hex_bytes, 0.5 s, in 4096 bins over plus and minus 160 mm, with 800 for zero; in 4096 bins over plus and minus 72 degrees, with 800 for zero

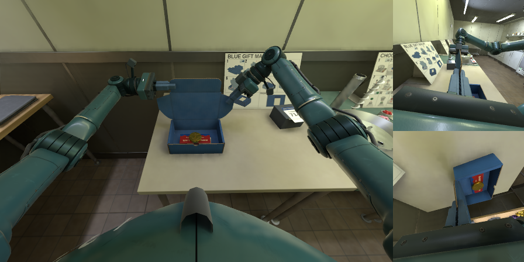R 138 338 512, -59 81 3, -8 -2 -100, 2. L -93 268 507, 100 -1 1, 2 15 -99, 2. Base. Head 0 46. Camera 516, 0 72 70, 100 0 0

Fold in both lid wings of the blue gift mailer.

800800800800800800FFF7CB8D57FE7F77FFB41FFF800800800800800
